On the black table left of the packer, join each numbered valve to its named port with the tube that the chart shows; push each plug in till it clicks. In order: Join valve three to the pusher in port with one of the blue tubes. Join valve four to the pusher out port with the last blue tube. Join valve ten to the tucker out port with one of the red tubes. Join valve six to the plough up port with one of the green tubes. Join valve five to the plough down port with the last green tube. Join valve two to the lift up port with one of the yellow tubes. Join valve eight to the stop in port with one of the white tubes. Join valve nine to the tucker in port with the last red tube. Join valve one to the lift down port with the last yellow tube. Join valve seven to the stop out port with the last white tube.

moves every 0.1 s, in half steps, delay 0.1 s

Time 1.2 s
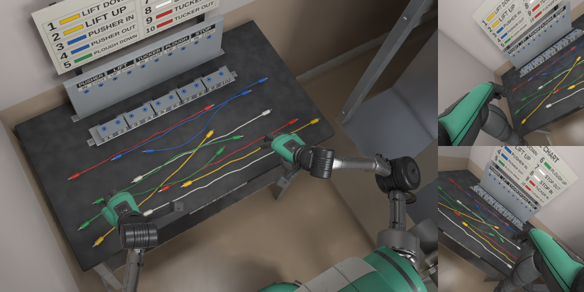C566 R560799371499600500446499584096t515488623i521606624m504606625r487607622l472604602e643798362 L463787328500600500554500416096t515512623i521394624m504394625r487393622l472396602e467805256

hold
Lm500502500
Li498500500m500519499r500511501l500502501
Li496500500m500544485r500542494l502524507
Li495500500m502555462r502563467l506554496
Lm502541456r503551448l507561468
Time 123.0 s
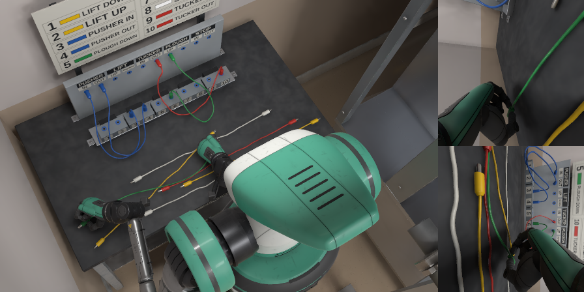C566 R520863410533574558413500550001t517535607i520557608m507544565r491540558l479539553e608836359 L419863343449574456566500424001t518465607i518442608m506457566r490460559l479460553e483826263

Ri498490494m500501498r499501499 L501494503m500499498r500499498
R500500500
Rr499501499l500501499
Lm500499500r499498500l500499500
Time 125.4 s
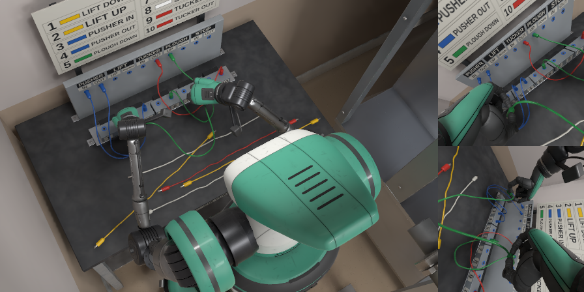C566 R508811436498579562401505490002t520534607i518557608m507545562r490543556l478542551e594824394 L461827410517598497539490409002t518466607i518443608m506455563r490457556l478458551e470825322

R499510573499476513500 L535464576516508468500e480470539
R496518570499476513500 L536466577516508468500e481470537
R494522566499476513500 L533470579516508468500e483470537
R490528561501478514500 L526478582517508466500e483468534
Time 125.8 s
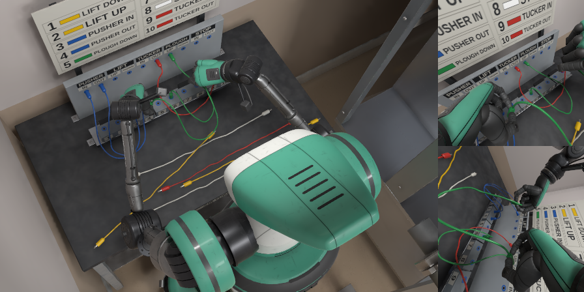C566 R507813449482579559403497474002t521534607i518557608m507545562r490543556l478542551e597823396 L469819425537593505532492406002t518465606i519443608m506455563r490457556l478458551e467820329

R487532557503478515500 L519492583517508466500e481466528
R486538552503478515500t500524482i505480485 L503528567518506469500e490482513
R482540550504478514500 L491564548518506469500e498500496
R476542549503482511500 L488592528515506470500e506514490
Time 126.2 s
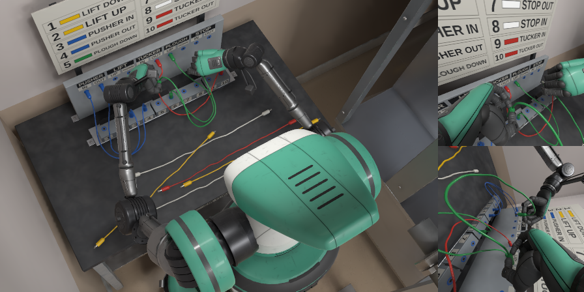C566 R503821464462575555411486456002t521534607i518557608m507545562r490543556l478542551e597821399 L474820443560579512523498403002t518465606i519443608m506455563r490457556l478458551e464813336

R475540548501486510500 L490604513512504475500e505516487
R476534541501492505500 L493602505509502484500e507514488
R481526537 L495590501e505508491
R483520529 L498572499e500504496
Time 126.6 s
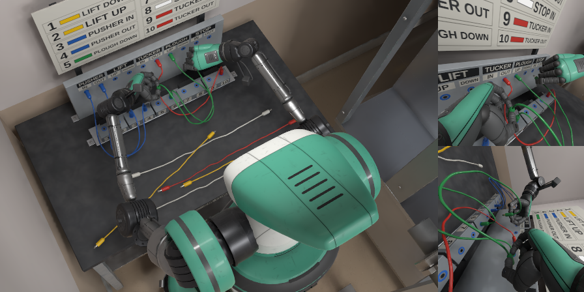C566 R497829474453572552416482449002t521534607i518557608m507545562r490543556l478542551e590818402 L473839446572567515518502402001t518465606i519443608m506455563r490457556l478458551e465816334

R487512522 L499554497500498500500e501502498
R493506512t499522483i504481486r500500499 L499530497
Rt498518487i503484490l500500499 Lt502478486i504521486
Rt497514491i502488493m500501499r500501498 Lt502482489i503518489m500500499l500500499
